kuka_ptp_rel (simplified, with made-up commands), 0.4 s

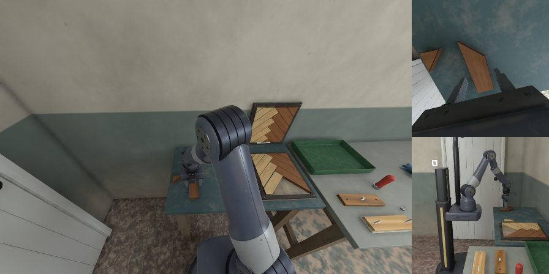R joints -29 41 98 0 41 26, 419 201 51, -1 -1 -100, 6 -100 1, 63. Torso joints 500. Base. Camera 25 151 733, 75 -3 -66, -4 -100 0

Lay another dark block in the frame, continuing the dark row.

PTP_REL {A1 -0.20, A2 1.22, A3 -0.17, A4 0.28, A5 -1.05, A6 -0.16}
